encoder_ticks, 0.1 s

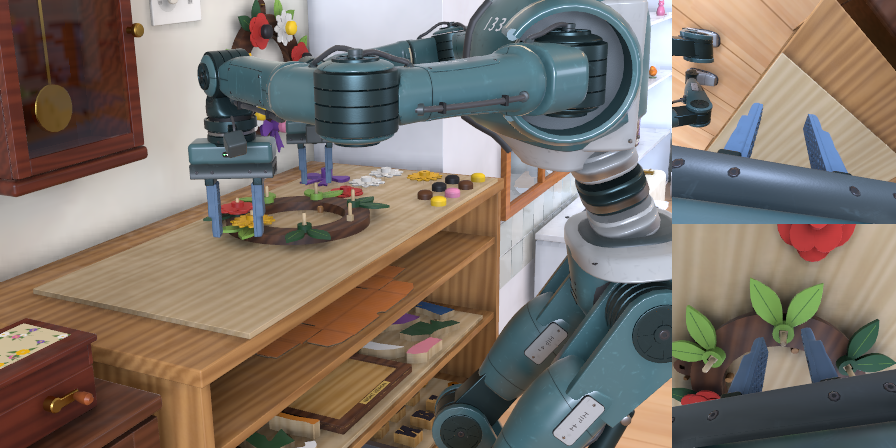R joints 66 73 -73 98 -98 85 -71, 433 -415 72, 0 0 -100, -100 -8 0, 38. L joints 90 42 -90 98 -90 90 -32, 477 181 145, 0 0 -100, 100 2 0, 46. Torso joints 334. Base. Camera 235 1350 492, 9 -96 -28, -100 -8 -4
2795,2878,1219,3162,935,3012,1245,38,3077,2524,1026,3167,1029,3075,1679,46,334,0,0,2048

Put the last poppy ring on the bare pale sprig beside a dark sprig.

2814,2914,1239,3169,959,3045,1215,38,3077,2523,1026,3166,1029,3075,1679,46,334,0,0,2048
